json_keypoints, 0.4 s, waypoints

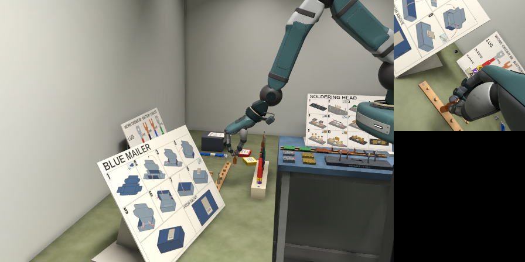R 553 -77 973, 0 -9 -100, 100 -5 0, 0, tips 16 41 124, 24 54 125, 6 53 125. Base. Camera 656 1064 1339, 3 -97 -25, -100 -3 0
{"arm": {"points": [553.0, -65.8, 1092.2, 542.9, -76.7, 972.7, 562.9, -77.7, 972.8], "thumb": [15.6, 40.7, 124.2], "index": [24.0, 54.1, 125.0], "middle": [6.4, 52.5, 125.3]}, "base": [0.0, 0.0, 0.000]}

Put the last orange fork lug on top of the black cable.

{"arm": {"points": [477.3, -105.6, 1143.9, 465.2, -115.2, 1024.5, 484.9, -118.6, 1024.5], "thumb": [16.6, 51.1, 120.7], "index": [22.9, 49.4, 123.3], "middle": [6.3, 47.0, 122.4]}}
